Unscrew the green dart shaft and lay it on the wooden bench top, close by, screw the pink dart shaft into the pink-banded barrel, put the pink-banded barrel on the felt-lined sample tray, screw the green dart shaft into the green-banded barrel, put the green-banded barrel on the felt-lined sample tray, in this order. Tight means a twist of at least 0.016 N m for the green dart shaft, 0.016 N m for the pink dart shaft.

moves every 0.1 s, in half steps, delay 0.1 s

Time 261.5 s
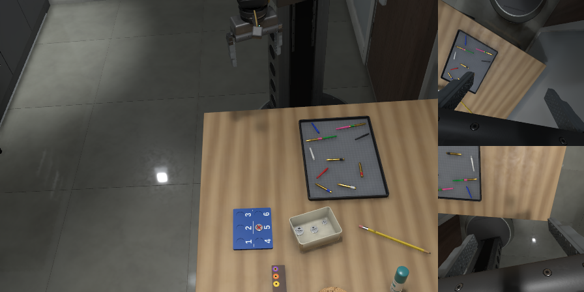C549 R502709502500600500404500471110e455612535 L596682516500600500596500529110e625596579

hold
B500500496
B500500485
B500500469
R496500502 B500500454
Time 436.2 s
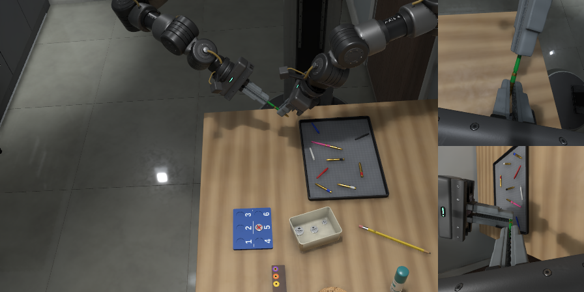C549 R508742496576557469438578491004e414704564 L517750492447582521538500593006e612678497

R501500499552538480500
R500500500520514494500
hold
hold
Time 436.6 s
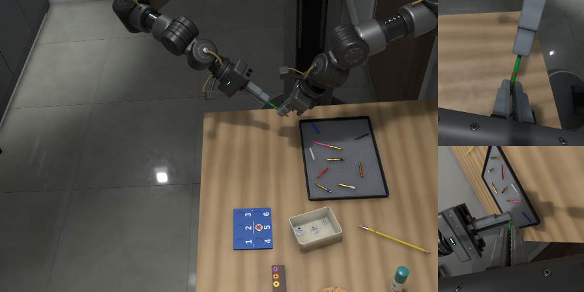C549 R508742496576558470450581529004e415705564 L517750492447582521538500593006e612678497

R501500501500500500510
R500500500500500500509
hold
hold
R501498501493496502500
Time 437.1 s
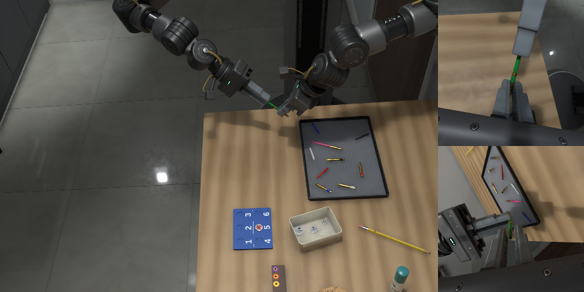C549 R508742496576557470450582529013e415705564 L517750492447582521538500593006e612678497

R501500501465474514500
R500500500433450527500
R500498497416438533500
R500500500412434535500
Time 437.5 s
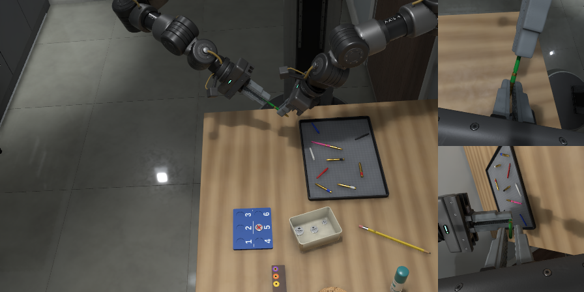C549 R508742496576557469439580499013e415705564 L517750492447582521538500593006e612678497

R500500500414434534500
R500500500414436534500e496476496
R500498500412434535500
R500498500412434535500
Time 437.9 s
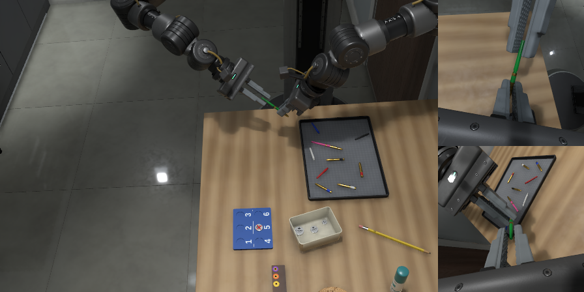C549 R508742495576557470442539429013e414701563 L517750492447582521538500593006e612678497

R501500501414436534500
R500500500414436534500
R500500500412434535500
R500500500412434535500
